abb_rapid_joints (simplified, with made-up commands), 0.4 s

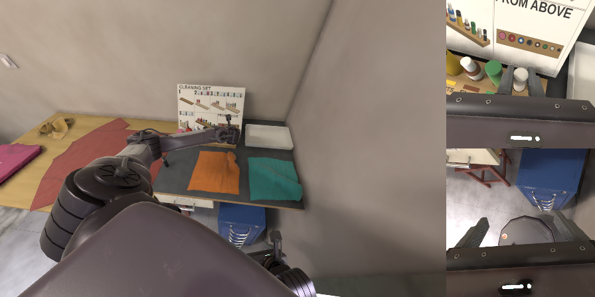R joints -43 2 -21 132 -36 -65 5, 243 26 46, 20 52 -83, 73 -65 -23, 110. L joints 41 51 -58 79 -15 -61 -76, 651 437 73, 58 54 -61, 68 -73 0, 21. Torso joints 841. Base. Head 38 48. Camera 116 51 670, 52 41 -75, 62 -79 0
T_ROB_R: MoveAbsJ [-42.8,1.8,-20.8,131.5,-35.7,-65.0,5.4], v10, fine, tool0;
T_ROB_R: g_MoveTo 110.0;
T_ROB_L: MoveAbsJ [40.8,50.8,-58.1,78.8,-15.0,-61.3,-76.2], v10, fine, tool0;
T_ROB_L: g_MoveTo 21.1;
Set_torso [840.5];
Set_base [0.0,0.0,0.0];
Set_head [38.2,48.2];

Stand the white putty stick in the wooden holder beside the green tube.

T_ROB_L: MoveAbsJ [40.9,50.1,-59.7,77.3,-13.3,-60.5,-76.5], v30, fine, tool0;
T_ROB_L: g_MoveTo 16.9;
Set_base [-0.1,0.2,0.0];
